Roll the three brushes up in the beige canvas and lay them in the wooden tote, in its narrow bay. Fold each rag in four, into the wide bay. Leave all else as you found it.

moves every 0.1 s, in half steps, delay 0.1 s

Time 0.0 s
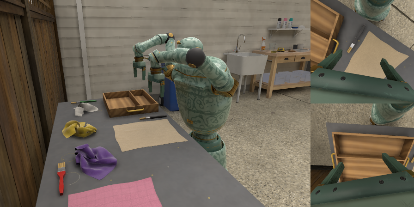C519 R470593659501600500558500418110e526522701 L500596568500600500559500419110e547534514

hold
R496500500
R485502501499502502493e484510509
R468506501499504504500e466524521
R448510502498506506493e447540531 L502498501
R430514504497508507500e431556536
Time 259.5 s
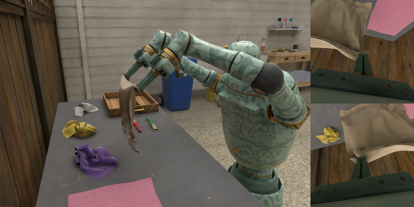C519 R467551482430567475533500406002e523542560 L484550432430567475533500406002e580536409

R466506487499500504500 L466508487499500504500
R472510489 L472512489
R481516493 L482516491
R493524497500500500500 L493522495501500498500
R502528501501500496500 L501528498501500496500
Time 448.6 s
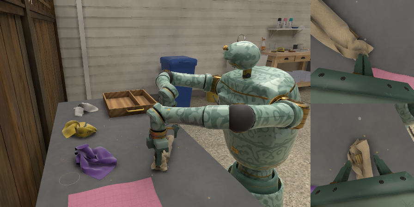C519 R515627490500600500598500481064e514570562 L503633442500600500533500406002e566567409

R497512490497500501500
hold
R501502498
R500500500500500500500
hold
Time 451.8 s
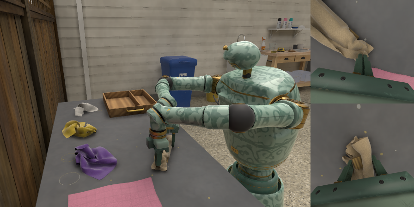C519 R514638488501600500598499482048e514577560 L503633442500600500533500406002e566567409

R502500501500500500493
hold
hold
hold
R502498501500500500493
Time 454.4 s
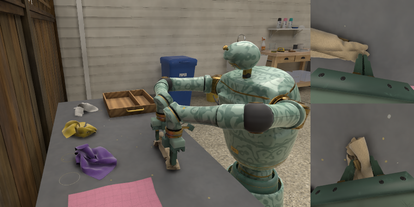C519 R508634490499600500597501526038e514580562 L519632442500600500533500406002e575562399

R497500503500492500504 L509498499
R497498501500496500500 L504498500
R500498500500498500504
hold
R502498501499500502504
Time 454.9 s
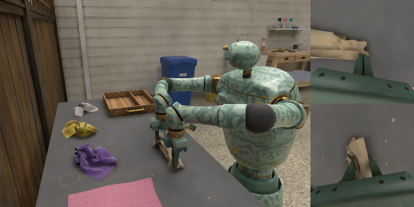C519 R508635490499600500595501530035e513580562 L520632441500600500533500406002e575562398

hold
hold
R502498501500500500504
hold
R502500501500500500504
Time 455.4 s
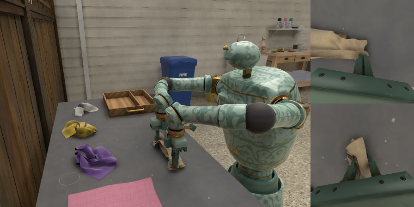C519 R508634490499600500595501530032e514580563 L520632441500600500533500406002e575562398

hold
R500500500500500500504
hold
hold
hold
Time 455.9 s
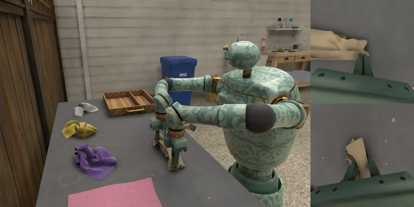C519 R508635490499600500595501530030e514580563 L520632441500600500533500406002e575562398

R502500501500500500504
hold
hold
hold
hold
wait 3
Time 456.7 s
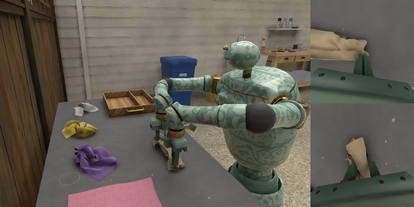C519 R508635490499600500595501530030e513580563 L520632441500600500533500406002e575562398

hold
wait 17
R500498504
R499498508
R496498509
R496498509
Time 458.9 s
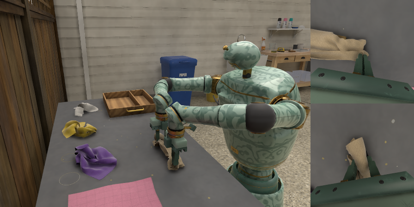C519 R508635491499600500595501530030e513580564 L520632441500600500533500406002e575562398

R498498512
R498500512
R498500512
R498498512
R498498512
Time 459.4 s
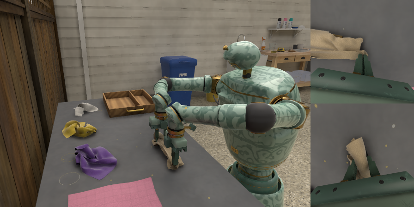C519 R507635494499600500595501530030e514580566 L520632442500600500533500406002e575562398

R496500511500500500504
R496500511
R498500512500502500504
R498498512500502500500
R498498512500500500504 L503498499500500500500
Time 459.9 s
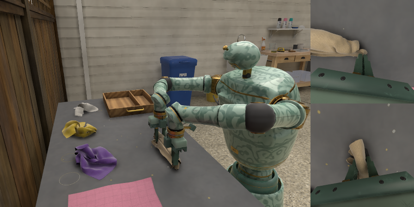C519 R506635497499600500595501530024e514580569 L520632442500600500533500406002e575562398

R498498512
R496498511
R495498513500502500500
R495500513500502500504 L503500499
R497500514
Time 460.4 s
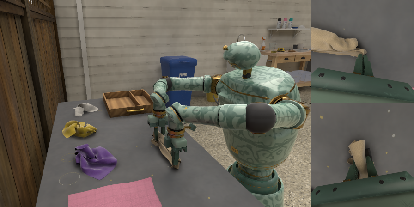C519 R505634499500600499595500530023e514581572 L520632442500600500533500406002e575562398

R497498514500502500504
R495498513500502500504
R495500513
R495500513502502501504
R494500515
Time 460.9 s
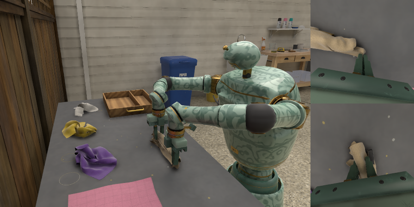C519 R504634502501600499595500530019e514581574 L520632442500600501533501406002e575562398

R494502517502502501504
R496502516
R496502516501502503504e502508511
R494502515
R494502517
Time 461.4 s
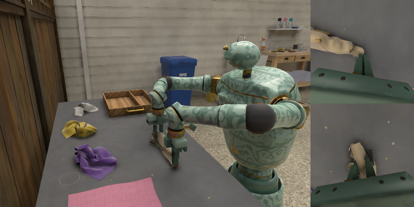C519 R503634504501600499595500530017e515582577 L520632442500600501534501406002e575562398

R493502519
R496504518503502499504
R495500513503502499504
R495498513502502501500
R495498513502502501504
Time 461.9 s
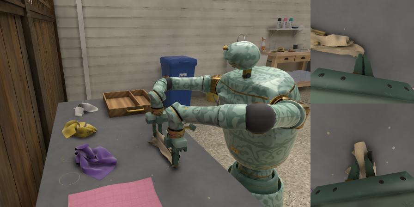C519 R502635507501600499595499530015e515582579 L520632442500600500533500406002e575562398

R496500511
R496500509
hold
hold
hold
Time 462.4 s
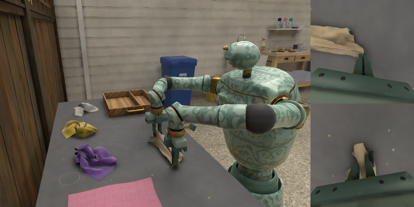C519 R502634508501600499595499530015e515582580 L520632442500600501534501406002e575562398

hold
hold
hold
hold
hold
hold
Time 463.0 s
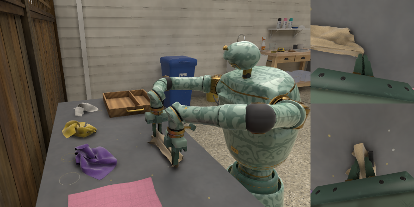C519 R502634508501600499595499530015e515582580 L520632442500600501534501406002e575562398

hold
hold
hold
hold
hold
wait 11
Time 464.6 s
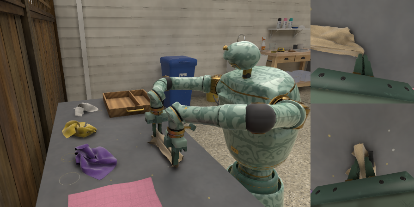C519 R502634508501600499595499530015e515582580 L520632442500600501534501406002e575562398

hold
hold
hold
hold
hold
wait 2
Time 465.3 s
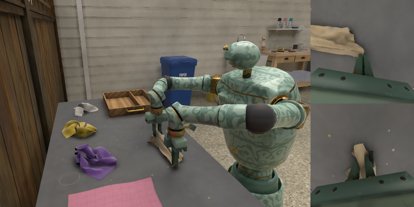C519 R502634508501600499595499530015e515582580 L520632442500600501534501406002e575562398

hold
hold
hold
hold
hold
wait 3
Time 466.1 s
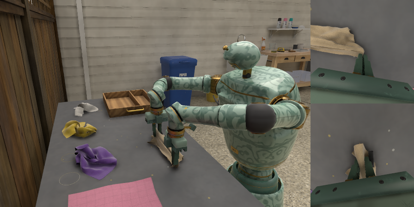C519 R502635508501600499595499530015e515582580 L520632442500600501534501406002e575562398

hold
hold
hold
hold
hold
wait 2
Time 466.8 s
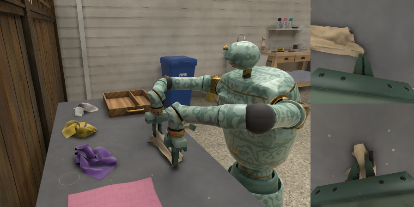C519 R502634508501600499595499530015e515582580 L520632442500600501534501406002e575562398

hold
hold
hold
hold
hold
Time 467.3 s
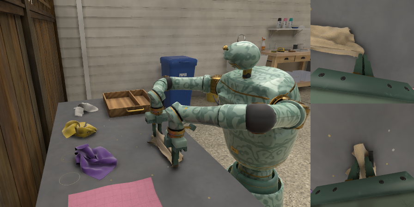C519 R502634508501600499595499530015e515582580 L520632442500600501534501406002e575562398

R497500501
R498502499501502503500
R500504494
R504506491501502503500
R504508491
R504508491501502503511
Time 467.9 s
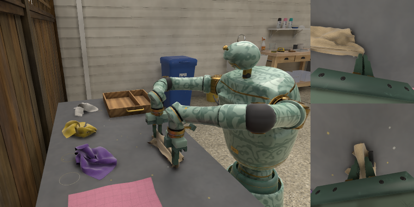C519 R502635506500600500595500530015e515582578 L520632442500600500533500406002e575562398

R503504493
R501500496501502503506
R501488503
R502478507500500500500
R501472509
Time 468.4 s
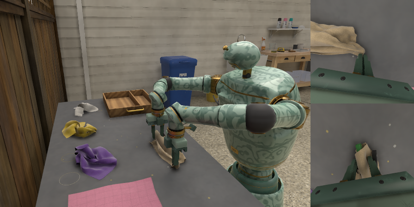C519 R503634506499600500596501529032e515581577 L520632441500600500533500406002e575562398

R500470511
R502470511
R502470511
R503476510
R500482506
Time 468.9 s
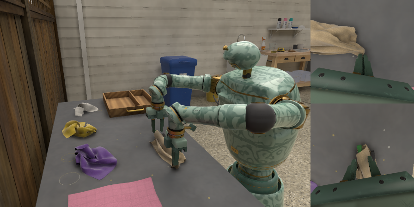C519 R503627509499600500596501529032e515577579 L520632441500600500533500406002e575562398

R501490503
hold
hold
hold
hold
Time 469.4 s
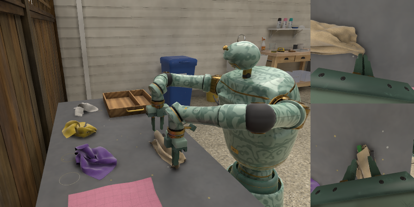C519 R503626509499600500596500529032e516576580 L520632441500600500533500406002e575562398

hold
hold
hold
hold
hold
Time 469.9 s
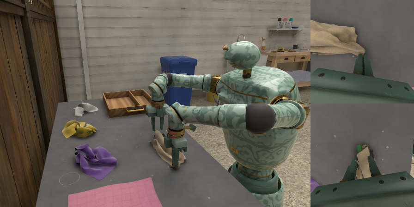C519 R503626509499600500596500529032e515576580 L520632441500600500533500406002e575562398

hold
hold
hold
hold
hold
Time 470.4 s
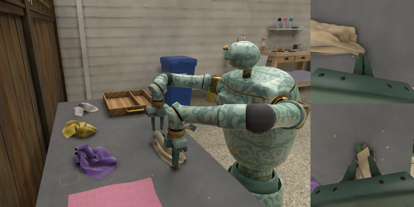C519 R503626509499600500596500529032e515576580 L520632441500600500533500406002e575562398

hold
hold
hold
hold
hold
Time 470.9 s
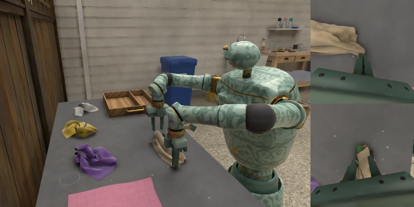C519 R503626509499600500596500529032e515576580 L520632441500600500533500406002e575562398

hold
hold
hold
R499500508500498500500
R497504514
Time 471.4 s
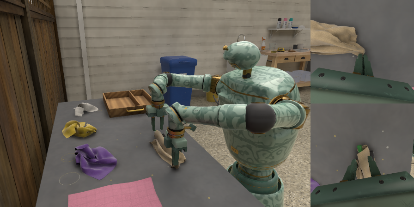C519 R503626509499600500596500529032e515576580 L520632441500600500533500406002e575562398

R492506522500496500500
R490508526500494500497
R493512525
R496514518500496500500
R498516510
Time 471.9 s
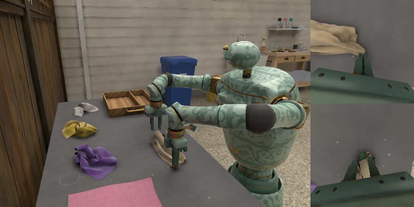C519 R500628515500600500595500532029e517578585 L520632441500600500533500406002e575562398

R499518502
R500520500
R502518501
R502516501
R502512501
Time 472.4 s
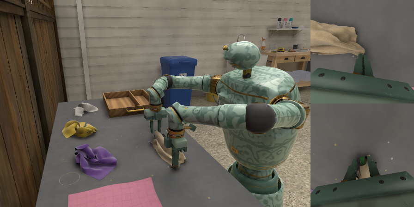C519 R500633515500600500594500533029e517581586 L520632441500600500533500406002e575562398

hold
hold
hold
R500498500500500500492
hold
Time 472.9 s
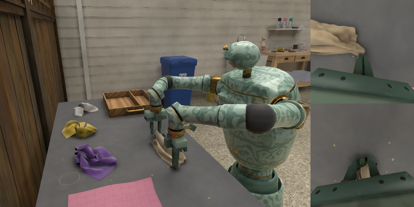C519 R500635515500600500594500533026e517582586 L520632441500600500533500406002e575562398

R502498501500500500492
hold
R502500501500500500494
hold
R500500500500500500495
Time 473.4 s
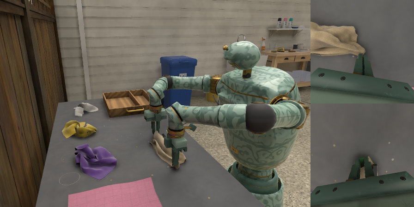C519 R500635515500600500594500533013e517582586 L520632441500600500533500406002e575562398

hold
hold
hold
hold
hold
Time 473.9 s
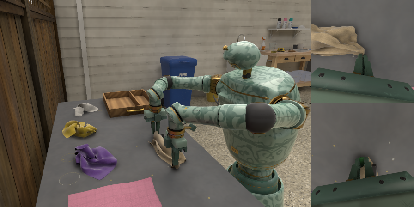C519 R500635515500600500595500532013e517582586 L520632441500600500533500406002e575562398

R502498501
R501498503
R500498506
R498498510
R498500512
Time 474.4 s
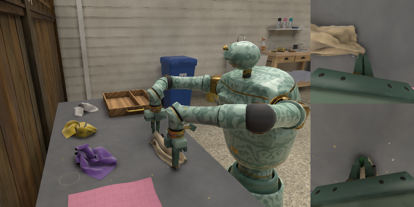C519 R500634516500600500595500532013e517582586 L520632441500600500533500406002e575562398

R498500512
R498498512
R498498512
R498498512
R498500512
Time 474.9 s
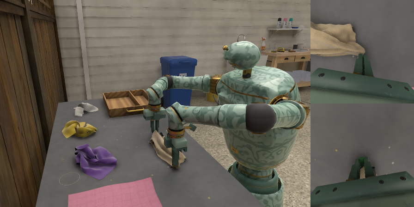C519 R499634519500600500595500532013e518582589 L520632441500600500533500406002e575562398

R498500512
R498500512
R498498512
R498498512
R498498512
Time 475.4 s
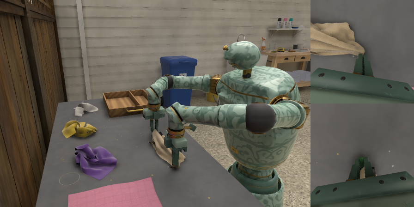C519 R498634522500600500595500532013e519582591 L520632442500600500533500406002e575562398

R498500512
R497500514
R497498514
R497498514
R495498513
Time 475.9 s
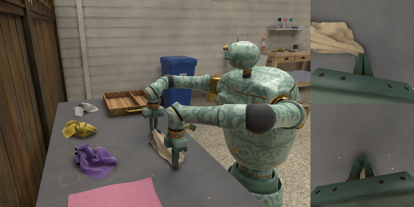C519 R497634525500600500595500532012e520582593 L520632442500600500533500406002e575562398

R496500511
R497500514
R497498514
R496498516
R496498516
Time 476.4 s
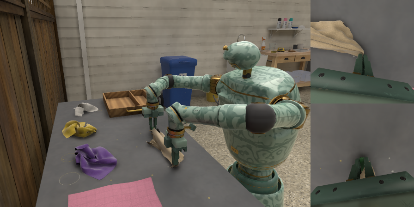C519 R496634528500600500595500532012e521583596 L520632442500600500533500406002e575562398

R496500516
R495500513
R496498511501496503500
R496498509
hold
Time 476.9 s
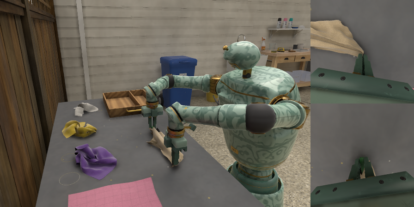C519 R495634530500600499594500533012e522583597 L520632442500600501533501406002e575562398

hold
R500500506
hold
hold
hold
hold
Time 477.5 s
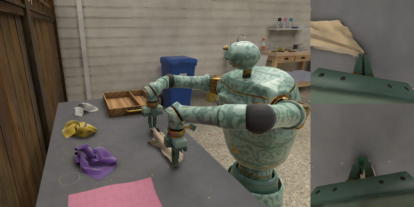C519 R495634530500600499594500533012e522583598 L520632442500600501533501406002e575562398

hold
hold
hold
hold
hold
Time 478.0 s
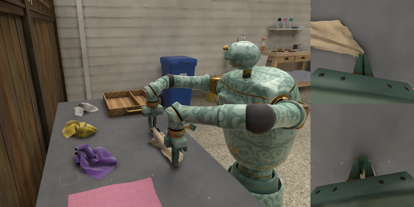C519 R495634530500600499594500533012e522583598 L520632442500600501533501406002e575562398

hold
hold
hold
hold
hold
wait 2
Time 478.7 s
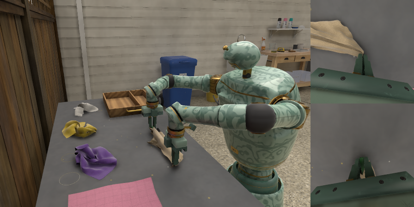C519 R495634530500600499594500533012e522583598 L520632442500600501533501406002e575562398

hold
hold
hold
hold
hold
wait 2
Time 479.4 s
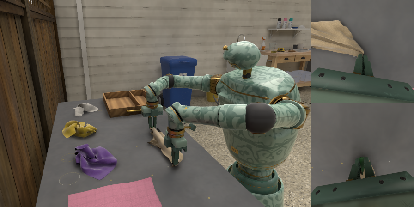C519 R495634530500600499594500533012e522583598 L520632442500600501533501406002e575562398

hold
hold
hold
hold
hold
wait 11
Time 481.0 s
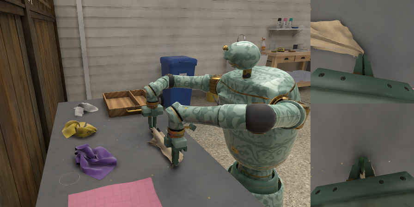C519 R495634530500600499594500533012e522583598 L520632442500600501533501406002e575562398

hold
hold
hold
hold
hold
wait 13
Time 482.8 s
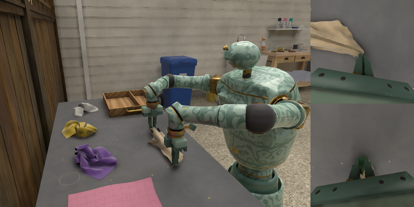C519 R495634530500600499594500533012e522583598 L520632442500600501533501406002e575562398

hold
hold
hold
hold
hold
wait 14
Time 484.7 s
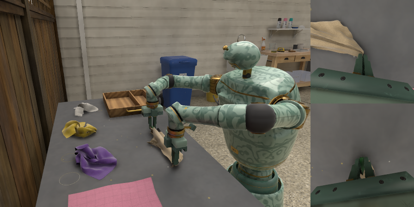C519 R495634530500600499594500533012e522583598 L520632442500600501533501406002e575562398

hold
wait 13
R498500506502498501508
R497502507502498501510
R497504507
R499504502
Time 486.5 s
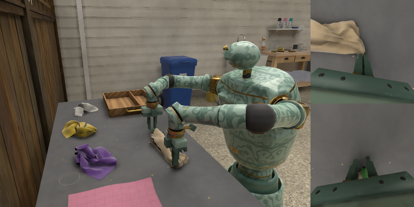C519 R495635531500600500594500534022e522583598 L520632441500600500533500406002e575562398

hold
hold
hold
hold
hold
R502498501501500498492
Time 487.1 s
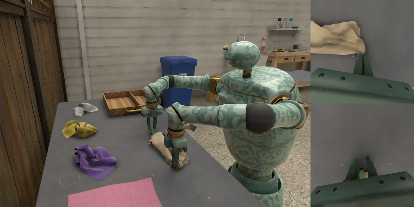C519 R495635531500600500594500534022e522583598 L520632441500600500533500406002e575562398

hold
R500498500500500500494
hold
R500500500500500500497
R502500501
